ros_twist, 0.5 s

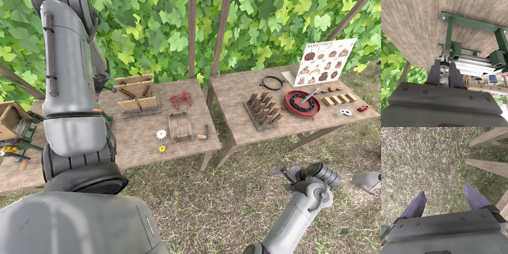R 627 -132 62, 0 0 -100, 0 100 0, 94. L -19 768 178, -56 22 -80, -36 -93 0, 24. Base. Head 57 60. Camera 196 56 744, 27 42 -87, 84 -54 0

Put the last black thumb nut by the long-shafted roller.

right_twist: {linear: {x: 0.000, y: 0.000, z: 0.000}, angular: {x: 0.00, y: 0.00, z: 0.00}}
right_gripper: {position: 0.094}
left_twist: {linear: {x: -0.003, y: -0.005, z: 0.000}, angular: {x: 0.00, y: 0.00, z: 0.00}}
left_gripper: {position: 0.000}
cmd_vel: {linear: {x: 0.000, y: 0.000}, angular: {z: 0.000}}
head: {pan: 0.00, tilt: 0.00}
